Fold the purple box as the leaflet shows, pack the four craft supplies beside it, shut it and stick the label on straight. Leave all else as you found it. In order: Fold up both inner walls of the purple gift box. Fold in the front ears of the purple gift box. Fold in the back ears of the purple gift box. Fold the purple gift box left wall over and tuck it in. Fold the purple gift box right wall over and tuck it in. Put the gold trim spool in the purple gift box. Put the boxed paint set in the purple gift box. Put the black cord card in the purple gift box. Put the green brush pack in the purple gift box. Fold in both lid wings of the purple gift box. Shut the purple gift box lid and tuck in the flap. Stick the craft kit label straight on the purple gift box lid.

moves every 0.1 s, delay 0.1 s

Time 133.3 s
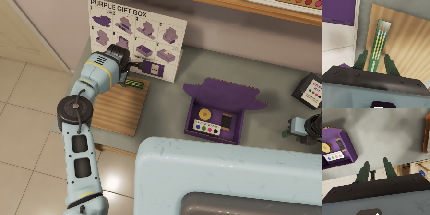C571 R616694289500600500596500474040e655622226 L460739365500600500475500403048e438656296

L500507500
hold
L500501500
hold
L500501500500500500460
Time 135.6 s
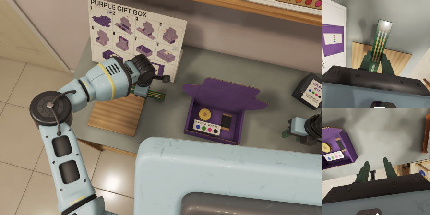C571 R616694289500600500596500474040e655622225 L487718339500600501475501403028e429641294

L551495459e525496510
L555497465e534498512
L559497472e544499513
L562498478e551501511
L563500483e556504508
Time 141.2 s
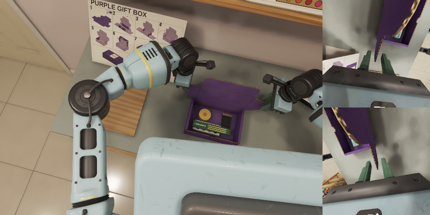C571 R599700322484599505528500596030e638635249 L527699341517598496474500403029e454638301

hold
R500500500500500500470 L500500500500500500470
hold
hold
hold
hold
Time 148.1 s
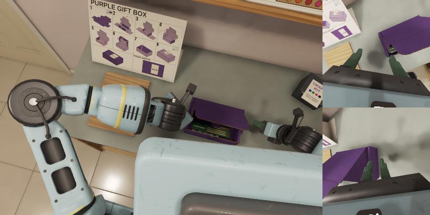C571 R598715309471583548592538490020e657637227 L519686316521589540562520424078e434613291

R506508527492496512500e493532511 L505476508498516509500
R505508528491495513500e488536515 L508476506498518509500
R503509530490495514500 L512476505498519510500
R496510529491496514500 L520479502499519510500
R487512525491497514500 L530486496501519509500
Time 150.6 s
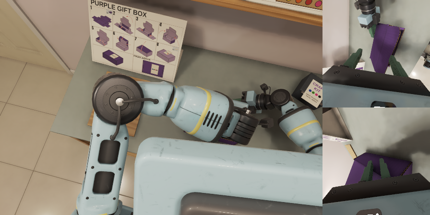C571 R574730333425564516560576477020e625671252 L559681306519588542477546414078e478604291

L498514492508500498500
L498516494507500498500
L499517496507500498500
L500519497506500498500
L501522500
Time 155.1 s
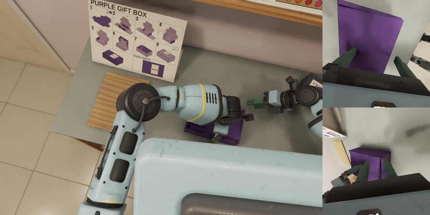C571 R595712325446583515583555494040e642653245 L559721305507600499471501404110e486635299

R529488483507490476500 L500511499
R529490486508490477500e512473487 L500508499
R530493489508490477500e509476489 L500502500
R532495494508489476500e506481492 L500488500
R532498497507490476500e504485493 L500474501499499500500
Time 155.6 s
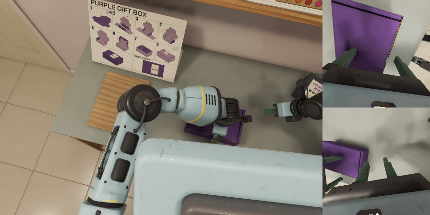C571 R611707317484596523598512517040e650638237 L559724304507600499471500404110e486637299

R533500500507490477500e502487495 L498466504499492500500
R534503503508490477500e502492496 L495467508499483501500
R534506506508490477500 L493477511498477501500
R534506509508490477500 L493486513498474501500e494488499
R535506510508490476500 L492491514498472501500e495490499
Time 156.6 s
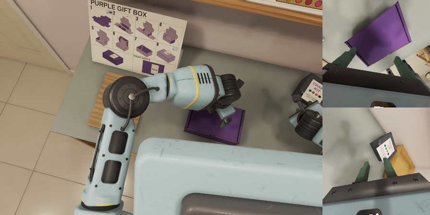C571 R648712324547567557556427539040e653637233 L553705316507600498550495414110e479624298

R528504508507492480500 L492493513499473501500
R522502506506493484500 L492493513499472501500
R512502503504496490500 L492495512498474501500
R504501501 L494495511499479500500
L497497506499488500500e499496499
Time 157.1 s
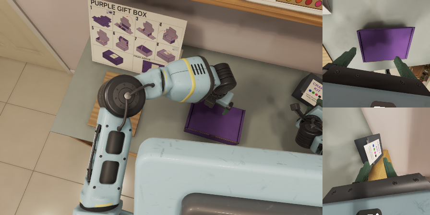C571 R659713328556545569528411535040e655646231 L548701322507600498586493449110e477622298

hold
L500500500500499500500
hold
hold
R500510502502499498500 L500500500500501500460
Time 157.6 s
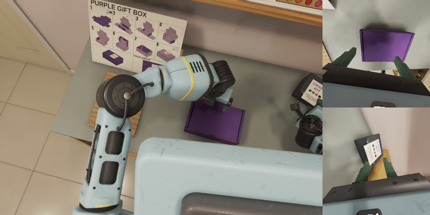C571 R659713328556545569529411535040e655646231 L548701323507600498589493456110e476621298

R501520505504499497500 L500500500500501500460
R503523509505500497500 L500501500500500500460
R505518512505500496500 L500500500500500500460
R508512512503500497500 L500500500500500500460
R509506512502500498500 L500500500500500500460
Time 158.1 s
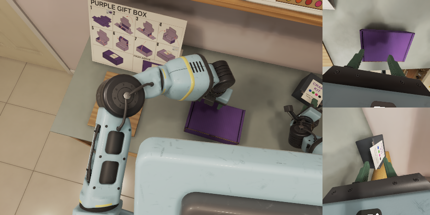C571 R661723332558537572523407529040e651654235 L548701323507600498589493455060e476621298

R509503512502499499500e493504508 L500500500500500500460
R508503510 L500500500500500500461
R505501506501500500500 L500500500
R502501501
hold
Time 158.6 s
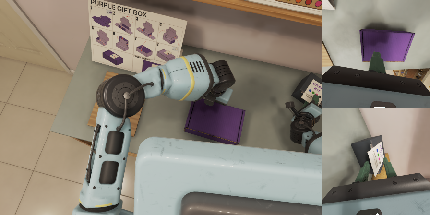C571 R665724337559534573522406527040e648657238 L548700323507600498589493455000e476621298

hold
hold
R500500500500500500460
hold
hold
hold
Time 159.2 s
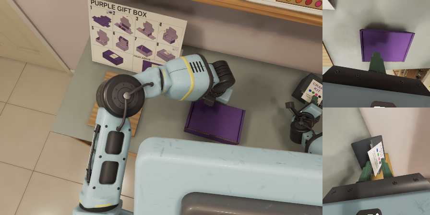C571 R665724337559534573522406526020e648657238 L548701323507600498589493455000e476621298

hold
hold
R500500500
R499490498500500499500
R497478497501500498500
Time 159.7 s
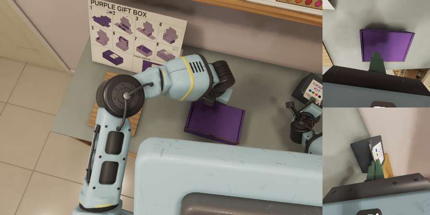C571 R665723337559534574522406526000e648657238 L548701323507600498589493455000e476621298

R494471495502500498500
R491468495503499498500
R477475492503498498500e506485495
R462483488502496498500e502488499
R450491486501495499500e499495501
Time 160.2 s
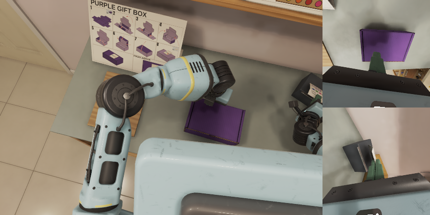C571 R660710334559529576518404522000e652650234 L548701323507600498589493455000e476621298

R445497485501494500500e496500505
R443501485500494500500e493503509
R443501485500494499500e490504512
R442500485501494499500e487505514
R443501484501494500500e485507516
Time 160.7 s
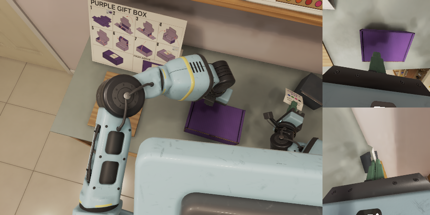C571 R630707325550527582514404523000e650649237 L548700323507600498589493455000e476621298

R443501485500494500500e483508517
R443501485500493500500e480509519
R443500485501493500500e476509520
R443502484500494500500e473512521
R443499485500494500500e469512521
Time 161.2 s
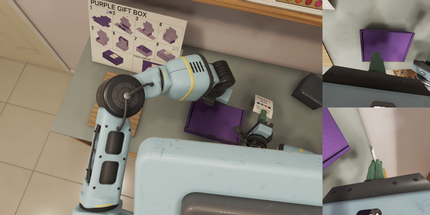C571 R599708316540527588511404524000e639654247 L548701323507600498589493455000e476621298

R443501484500494500500e467513520
R443500484501494500500e464513518
R446502485501494500500e463514516 L502501500
R460510488500496500500 L509506499499498500500
R476519492500497500500 L517512499498495501500
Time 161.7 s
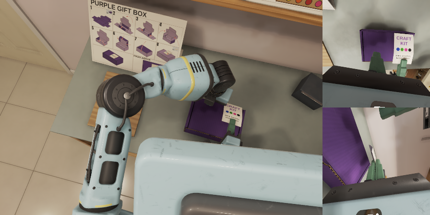C571 R568708308530526592508403524000e621660257 L548700323507600498589493455000e477621298

R490521495 L523514499498494501500
R497519496501499499500 L525515499498494501500
R499516496502500499500 L525515498498493501500
R499513496504500499500 L524515498498494501500
R499510497505500499500 L521514499499495501500e526513492
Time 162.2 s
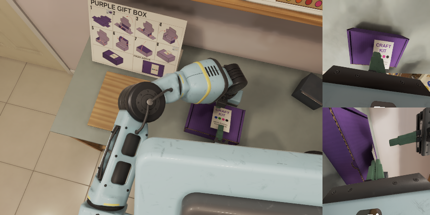C571 R561718304528524593507403523000e614669258 L560708323506600494594493466000e490629297

R499509497505500499500 L517511499499495500500
R500505498503500499500 L510505500
L503502500
hold
hold
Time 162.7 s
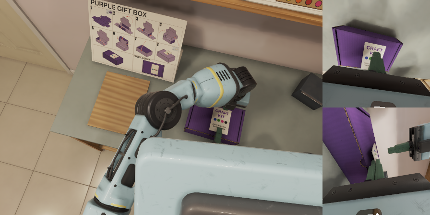C571 R561722303528517594505402517000e612673257 L567712323505600493596493472000e498635294

R501501502e504505496 L500509500
R503501504e507506495 L500517500
Re505503497 L500520500
R501499501 L500519500
R499499500500499500500 L500514500
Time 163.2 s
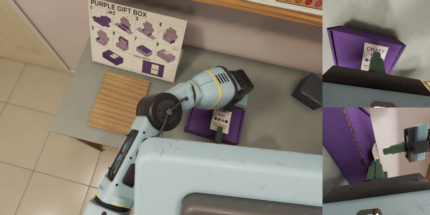C571 R562722304528518594505402517000e613675256 L567719322505600493596493472000e499638294

L500511500
L500508501
L500508500
hold
L500504500
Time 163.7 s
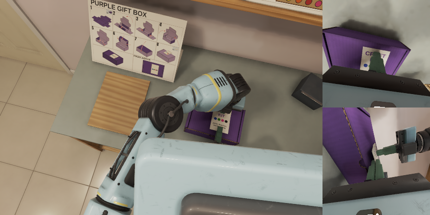C571 R562722304527518595505402517000e614674256 L567724323506600493596493472000e500642294

hold
hold
R500500500500500500510
R500500500500500500508
hold
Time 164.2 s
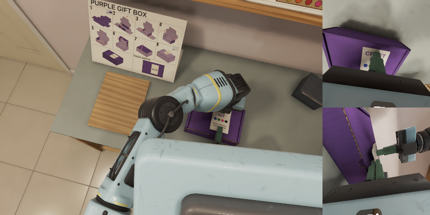C571 R561722304527518595505402517007e614674256 L567724323506600493596493472000e500642294

hold
R499498497e501504498
R497496491e504509494
R496495485e504514491
R495495480e503517490
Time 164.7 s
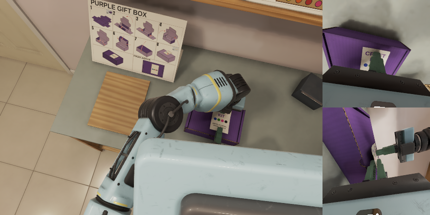C571 R561721302527518595505402517006e614676254 L567724323506600493596493472000e500642294

R494496477e502519489
R494496479e500519489
R496497485e500514491 L500499499
L500490499
L497486490
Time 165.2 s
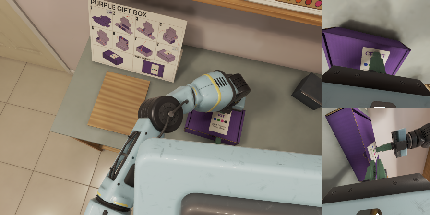C571 R558719291528518594505402517006e616685249 L567724323506600493596493472000e500642294

R499500500 L492491474e486477505
L491502472
L495512484
L499516495
L500511499
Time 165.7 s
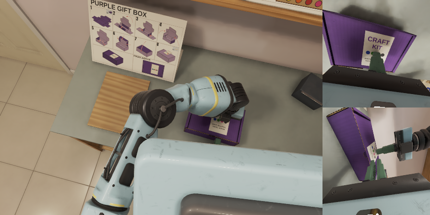C571 R558718291528518594505402517006e615686249 L564723313506600493596493472000e495635296

L500504500
L500504500
L500499500
L499489499
L497484490
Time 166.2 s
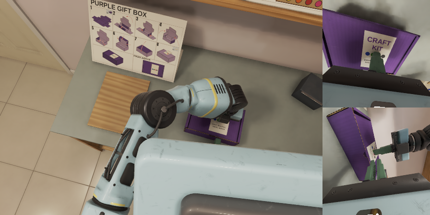C571 R558719291528518594505402517006e615686249 L564724313506600493596493472000e495637296

L492489474e491479501
L491502472e495485500
L495514484
L499517495
L500512499
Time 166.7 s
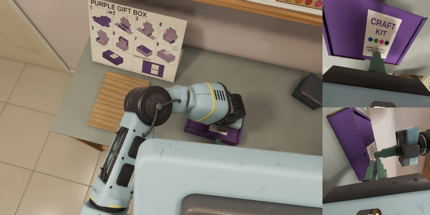C571 R558718291528518595505402517006e615686249 L561723304506600493596493472000e493630296

hold
L500504500
L500497500
L500486500
L500481501
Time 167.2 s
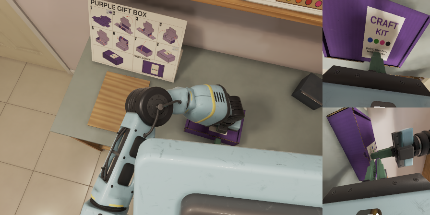C571 R558719291528518594505402517006e615686249 L561725303505600493596493472000e493632296

L500488500
hold
hold
hold
R512495501500499500540e517501491 L497484501500500500540
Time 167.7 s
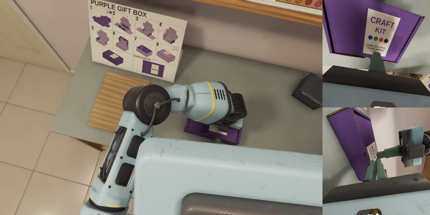C571 R558719291528518594505402517006e615686249 L561720303506600493596493472000e492629296

R525490502499498500540e536501480 L492468502500500500540
R536487503498497501540e549498469 L479467506501500500540
R543485504498496501540e553490467 L465475508501500500540
R545483505498495500500 L457479510502500500540e458478502
R544482505498495500500 L455480511502500500531e458478499
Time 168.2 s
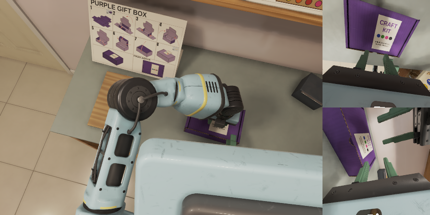C571 R573713293523520595505402520049e634684237 L552707305506600494596493472049e481619297

R545482504498496501500 L456480511e457480497
R543485503498496501500 L458482509501500500500
R534488503498497500500 L467485507
R524491502499498500500 L477491505501500500500
R512495502 L488495503
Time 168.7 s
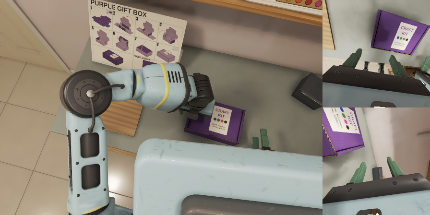C571 R595704295516524596504403524060e656666221 L530697310507600497596493472080e459610295

R504499501
hold
hold
hold
hold
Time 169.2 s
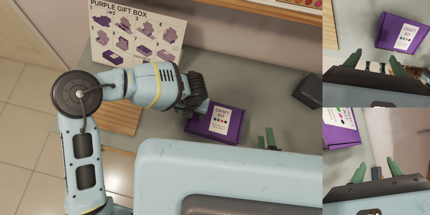C571 R598703295515524596504403524060e659664218 L527696311507600498596493471080e455609295

R500500500
hold
hold
hold
hold
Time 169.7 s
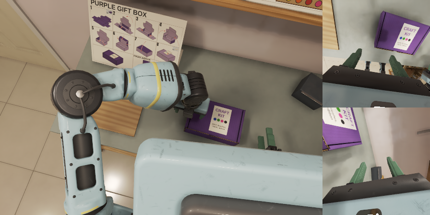C571 R598703295515524596504403524060e658664218 L527696311507600498596493472080e456609295

hold
hold
hold
hold
hold
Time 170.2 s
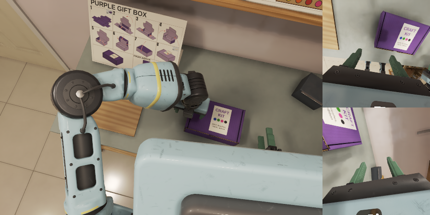C571 R598703295515524596504403524060e659664218 L527696311507600498596493472080e456609295

done
